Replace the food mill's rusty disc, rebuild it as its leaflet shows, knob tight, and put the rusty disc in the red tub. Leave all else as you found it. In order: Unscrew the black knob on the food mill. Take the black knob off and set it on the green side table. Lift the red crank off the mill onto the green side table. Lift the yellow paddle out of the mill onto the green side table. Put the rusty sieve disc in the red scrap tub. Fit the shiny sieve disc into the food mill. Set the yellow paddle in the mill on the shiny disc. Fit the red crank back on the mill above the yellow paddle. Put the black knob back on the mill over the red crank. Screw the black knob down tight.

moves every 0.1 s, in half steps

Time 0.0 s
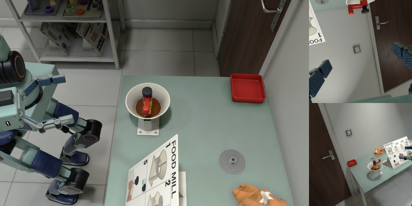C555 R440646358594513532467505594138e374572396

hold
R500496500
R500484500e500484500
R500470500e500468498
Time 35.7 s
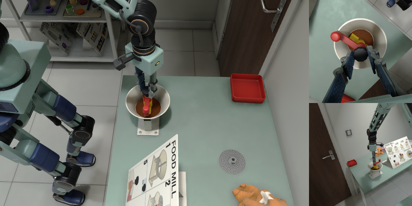C555 R492674387501600500425501566033e420554399

R500500500500500500500
hold
R500500500500476500500
R500500500500430500500
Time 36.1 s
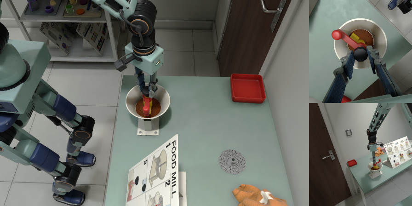C555 R492674387501600500416501555032e420554398

R500500500500398500500
R500500500500392500500
R500500500500392500500
R500500500500390500500
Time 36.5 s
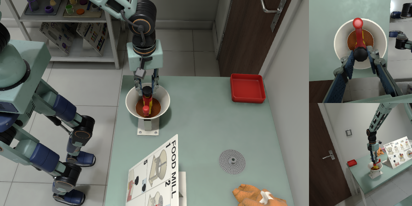C555 R493674387501600499403500476032e419554394

R500500500500390500500
R500500500500390498500e497502470
R500500500500390500500
R500500500500390500500
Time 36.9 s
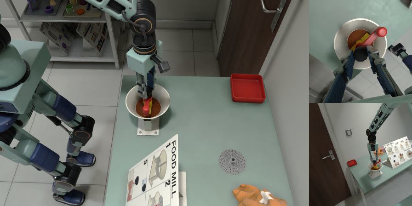C555 R493674387501600499452499412032e419555388

R498500500502388500500
R498500500502388500500
R498500500500390500500
R498500500500388500500
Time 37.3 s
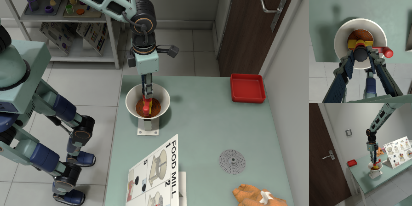C555 R493674387501600499534499406032e418555383

R498500500500388500500
R498500500500390502500e499510464
R500500498500390502500
R500500498502390500500
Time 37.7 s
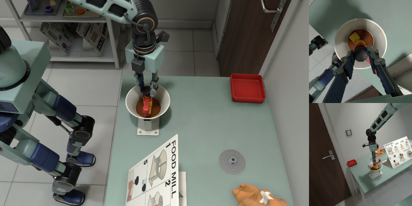C555 R493674387501600499592499462032e418557376

R500500498502390500500
R500498500500388500500
R500498500500390500500
R500498500500390500500
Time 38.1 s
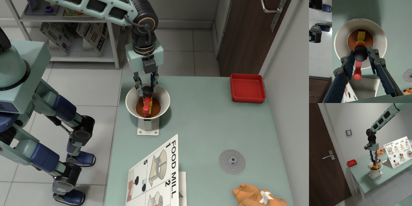C555 R493674387501600500590499543032e418560369

R500498500500388500500
R500496500500392500500
R502496500500416500500
R500498500500458500500
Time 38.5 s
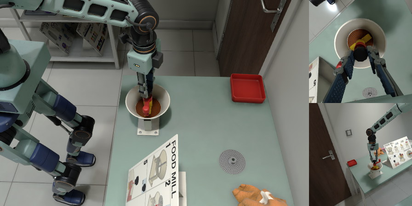C555 R493674387501600500542500591032e418564362

R500502500500490500500e501506490
hold
hold
R500500500500500500500
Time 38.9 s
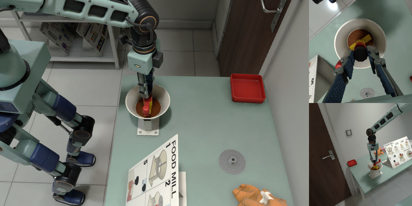C555 R493674387501600500541500591032e418564361

R500492500
R500476500
R497456506500504500500
R494440520500508500500
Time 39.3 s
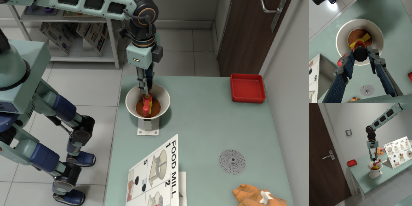C555 R492667388501600500543500590032e416562362

R488452539500516502500
R484480563500528502500
R479500576500534500500
R477506580500536500500
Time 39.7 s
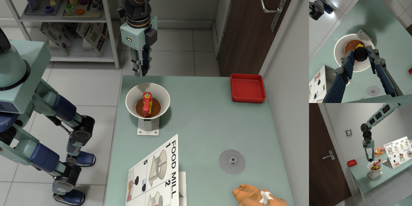C555 R489662402501600500561500579032e414557370

R479512580500536500500
R479522578500534500500
R479540574500534500500
R482560565500530500500
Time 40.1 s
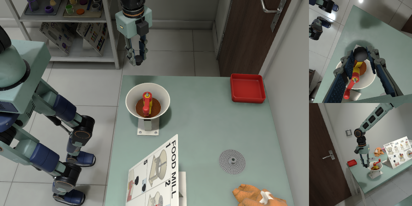C555 R484669419501600499579500561032e417556379

R488580547502522500500
R494594526502512498500
R497600510
R500600502
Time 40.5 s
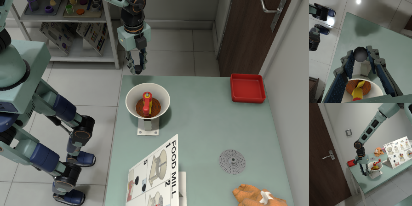C555 R483690425501600500584500555032e428562383

R500600500e556548503
R500588500
R500572500
R500552500
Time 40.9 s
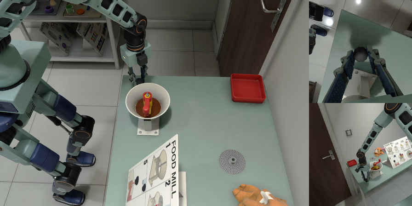C555 R483708425501600500584500555032e439572384

R500536500
R500526500500502500500
R500518500
R500508498500500500500
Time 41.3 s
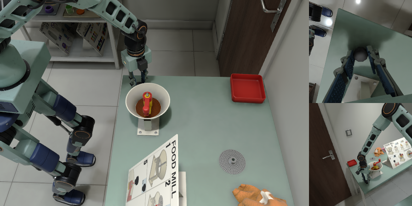C555 R483713425501600500584499554032e442575386

hold
hold
R500504500500500500518
hold
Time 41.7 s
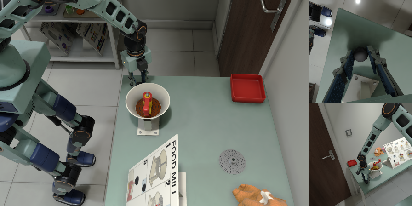C555 R483714424501600500584499554039e442575386

hold
R500498500
hold
hold
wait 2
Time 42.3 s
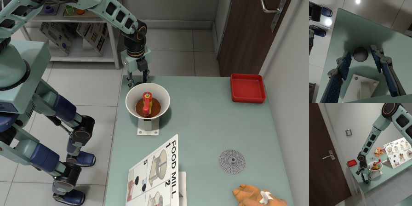C555 R483714424501600500584499554050e442575386

R500480500
R500458500
R500432500
R500412500
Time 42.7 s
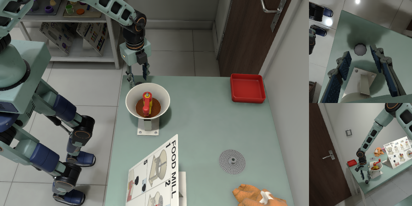C555 R483702425502600500584499554050e438570384

R500398498
R498396498
R503394494500502502500
R505398484500508502500
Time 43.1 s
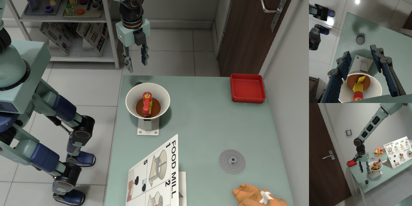C555 R483679423502600500585499553050e424560382

R512410461500520502500
R515428441500530502500
R521450428500534502500
R523472422500536502500e484498478
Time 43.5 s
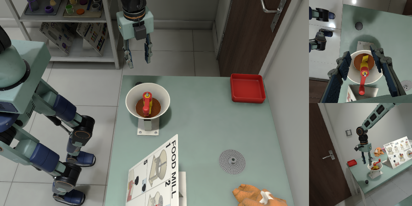C555 R487665410501600500594499534050e414554381

R523488422500538500500e492502475
R521494420500540500500e496504480
R521500424500538500500
R521510426500536500500
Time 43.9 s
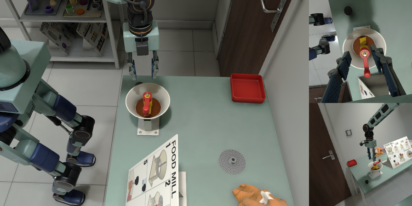C555 R491664393501600500600499505050e413555376

R515542447500526500500
R507572470498514500500
R503570490498504500500
R500552498
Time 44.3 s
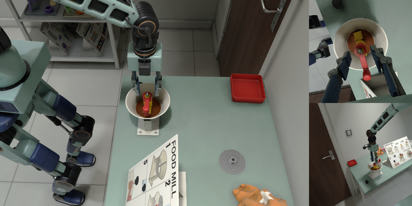C555 R493677387500600500600500495050e419559372

R500536500
R500528500
R500516500
hold
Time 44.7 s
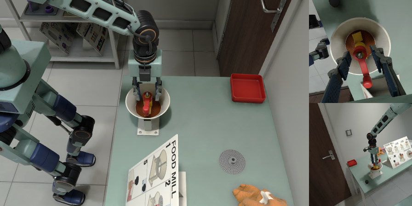C555 R493682387501600500600499495050e422562371

hold
R500500500500500500460
R500500500500500500460
R500500500500500500460
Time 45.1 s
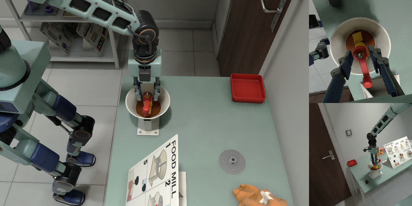C555 R493682387501600500600499495035e422562371

R500500500500500500460
hold
hold
hold
hold
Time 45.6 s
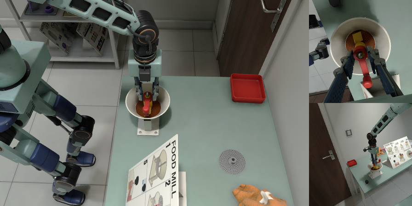C555 R493682387501600500600499495032e422562371

R500486500
R500468500
R498452500
R504446502
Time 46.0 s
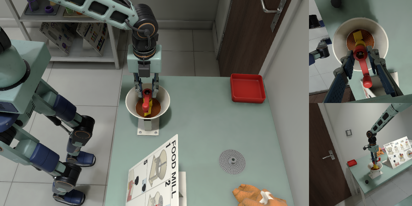C555 R493676387501600500600499495032e419559372

R528444506502500500500
R553452513506498501500
R580472523508498501500
R596496527508498501500
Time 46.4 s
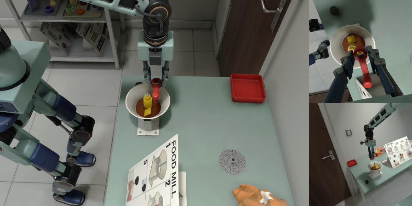C555 R503666390501600503600499496032e423562372

R604512527508498501500
R602520527510498499500
R594536527508498497500
R584556524506498497500
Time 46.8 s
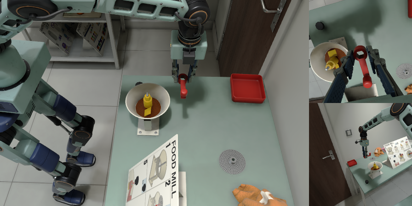C555 R525671395499600510600501498032e441579373

R559580515504498496500
R534594507504500496500
R516600503e525552488
R504604500e519548488
